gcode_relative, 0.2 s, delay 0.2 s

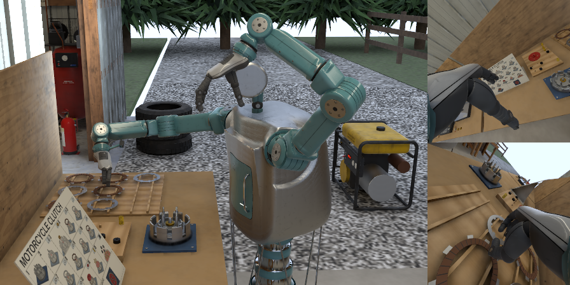R 562 -329 60, 1 8 -100, 9 99 9, 10, tips 18 29 106, 18 65 107, 6 43 74. L 325 306 496, 0 0 -100, -100 0 0, 96, tips 15 12 123, 21 -106 124, 4 -106 125. Base. Camera 777 1563 776, -31 -91 -28, -95 33 0

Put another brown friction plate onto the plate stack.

T1 G91 G1 X0.4 Y-0.3 Z-5.5 A0.0 B0.0 C0.0 S10.8
T1 M100 (thumb) -0.5 -2.0 0.0
T1 M100 (index) -0.5 2.0 0.0
